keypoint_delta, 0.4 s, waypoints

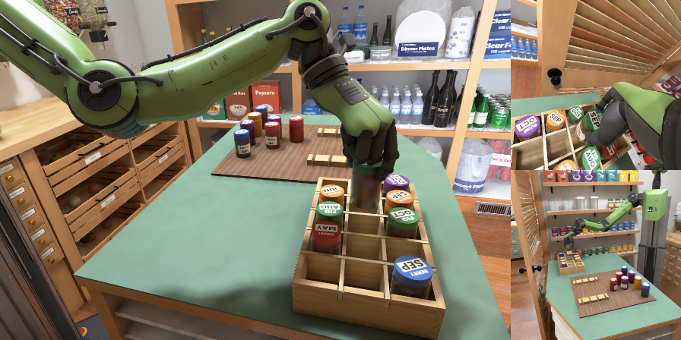R 151 229 428, 11 99 7, 48 1 -87, 23, tips 15 21 124, 16 73 125, 7 44 63, -10 43 56. Base. Camera 1293, -4 46 89, 100 8 0

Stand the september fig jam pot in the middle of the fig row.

R501499496509500486494499513t502517496i502483496m500501500r500500500 B500500500
